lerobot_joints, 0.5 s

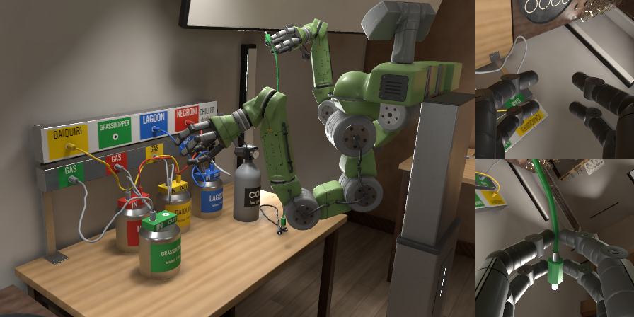R joints 9 40 71 55 132 -126 -29, 476 -11 714, 15 97 -19, -83 23 51, 2, tips 18 -7 148, 18 12 148, -18 14 146, -18 -14 146. L joints 39 -16 72 110 121 136 -8, 400 496 453, 59 64 -49, -24 72 66, 34, tips 18 25 146, 18 -25 147, -18 -25 146, -18 25 147. Torso joints 705. Base. Camera -367 1302 767, 57 -77 -28, -80 -60 4
{"right_j1.pos": 9.2, "right_j2.pos": 39.8, "right_j3.pos": 71.4, "right_j4.pos": 54.9, "right_j5.pos": 131.9, "right_j6.pos": -125.7, "right_j7.pos": -28.6, "right_grip.pos": 2, "right_thumb_x.pos": 18.4, "right_thumb_y.pos": -6.8, "right_thumb_z.pos": 147.7, "right_index_x.pos": 18.4, "right_index_y.pos": 11.7, "right_index_z.pos": 148.3, "right_middle_x.pos": -18.4, "right_middle_y.pos": 14.1, "right_middle_z.pos": 146.2, "right_ring_x.pos": -18.4, "right_ring_y.pos": -13.6, "right_ring_z.pos": 145.9, "left_j1.pos": 39.0, "left_j2.pos": -15.5, "left_j3.pos": 72.4, "left_j4.pos": 110.5, "left_j5.pos": 121.4, "left_j6.pos": 135.9, "left_j7.pos": -7.8, "left_grip.pos": 27, "left_thumb_x.pos": 18.5, "left_thumb_y.pos": 25.1, "left_thumb_z.pos": 146.4, "left_index_x.pos": 18.4, "left_index_y.pos": -25.1, "left_index_z.pos": 146.6, "left_middle_x.pos": -18.4, "left_middle_y.pos": -25.0, "left_middle_z.pos": 146.4, "left_ring_x.pos": -18.4, "left_ring_y.pos": 24.9, "left_ring_z.pos": 146.7, "t1.pos": 705.2, "forward.pos": 0.0, "left.pos": 0.0, "turn_left.pos": 0.0}

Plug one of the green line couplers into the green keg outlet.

{"right_j1.pos": -1.4, "right_j2.pos": 43.6, "right_j3.pos": 65.1, "right_j4.pos": 49.2, "right_j5.pos": 126.5, "right_j6.pos": -121.7, "right_j7.pos": -30.3, "right_grip.pos": 0, "right_thumb_x.pos": 18.5, "right_thumb_y.pos": 13.0, "right_thumb_z.pos": 137.5, "right_index_x.pos": 18.4, "right_index_y.pos": -16.5, "right_index_z.pos": 133.2, "right_middle_x.pos": -18.4, "right_middle_y.pos": -8.9, "right_middle_z.pos": 135.7, "right_ring_x.pos": -18.4, "right_ring_y.pos": 9.0, "right_ring_z.pos": 135.6, "left_j1.pos": 39.1, "left_j2.pos": -15.5, "left_j3.pos": 72.4, "left_j4.pos": 110.5, "left_j5.pos": 121.5, "left_j6.pos": 135.9, "left_j7.pos": -7.8, "left_grip.pos": 27, "left_thumb_x.pos": 18.5, "left_thumb_y.pos": 24.4, "left_thumb_z.pos": 146.4, "left_index_x.pos": 18.4, "left_index_y.pos": -25.2, "left_index_z.pos": 146.5, "left_middle_x.pos": -18.4, "left_middle_y.pos": -25.1, "left_middle_z.pos": 146.3, "left_ring_x.pos": -18.4, "left_ring_y.pos": 25.1, "left_ring_z.pos": 146.4, "t1.pos": 705.2, "forward.pos": 0.0, "left.pos": 0.2, "turn_left.pos": 0.0}
